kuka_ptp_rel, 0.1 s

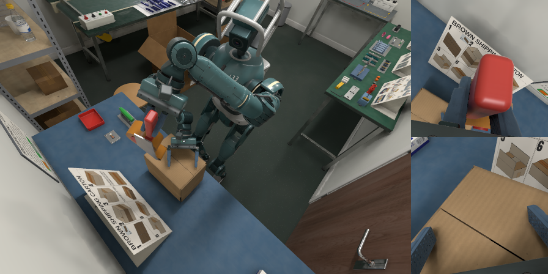R joints 68 8 -80 97 -144 57 43, 483 167 203, 50 61 -62, 77 -64 0, 109. L joints 123 18 -78 53 -104 101 63, 607 176 581, 57 11 -81, 46 -87 20, 22. Torso joints 430. Base. Camera 740 477 1019, -44 -36 -82, -75 65 11

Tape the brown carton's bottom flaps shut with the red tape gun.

L: PTP_REL {A1 -0.40, A2 -1.65, A3 -1.22, A4 2.33, A5 -1.73, A6 -1.28, A7 0.17}
L: GRIP(0.5)
